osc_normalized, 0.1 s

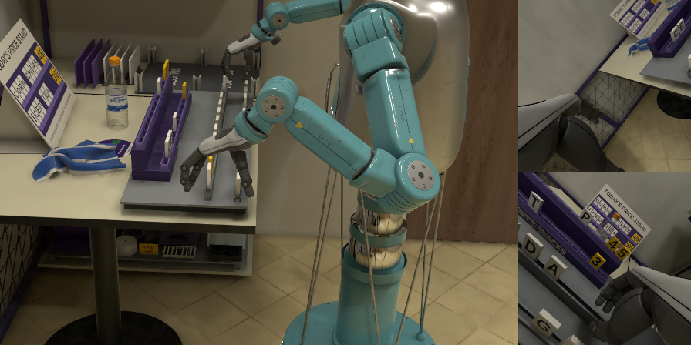R 491 -414 885, 6 1 -100, 98 21 6, 23, tips 15 28 124, 24 66 125, 6 66 125. L 304 464 974, 0 0 -100, -100 0 0, 96, tips 15 12 123, 21 -106 124, 4 -106 125. Base. Camera 1 1589 1599, 18 -87 -45, -97 -22 4

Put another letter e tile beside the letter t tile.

[-0.039, -0.026, -0.044, 0.000, 0.000, 0.000, 0.51, 0.000, 0.000, 0.000, 0.000, 0.000, 0.000, 0.000, 0.000, 0.000, 0.000, 0.000, 0.000, 0.000, 0.000, 0.000, -1.00, 0.000, 0.000, 0.000, 0.000, 0.000, 0.000, 0.000, 0.000, 0.000, 0.000, 0.000, 0.000]
